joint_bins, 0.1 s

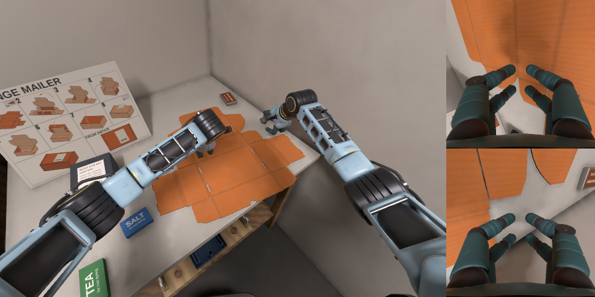R joints 51 24 -33 59 40 -65 -3, 705 -259 53, 53 11 -84, 80 25 54, 14, tips 18 -15 131, 19 15 131, -19 15 131, -19 -15 131. L joints 56 4 -62 71 18 -88 71, 613 26 60, 52 16 -84, -80 -25 -54, 14, tips 19 15 131, 19 -15 131, -19 -15 131, -19 15 131. Torso joints 650. Base. Head -6 48. Camera 133 -9 569, 66 -7 -75, -10 -100 0

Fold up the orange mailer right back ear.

127 127 128 125 128 131 127 33 128 128 128 128 128 128 128 128 128 128 128 128 126 128 127 127 126 130 130 33 128 128 128 128 128 128 128 128 128 128 128 128 128 128 128 128 128 128
